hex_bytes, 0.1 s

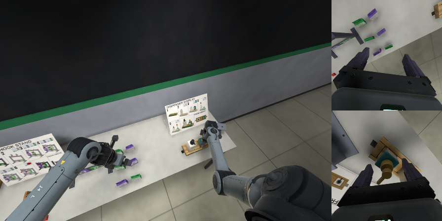R 310 914 430, 1 100 0, -32 0 -95, 82. L -243 681 196, 7 98 17, 96 -2 -28, 94. Base. Camera 1027, 0 78 63, 100 0 0

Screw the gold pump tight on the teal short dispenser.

8008008007FF7FC54B210800800800800800800000800800800
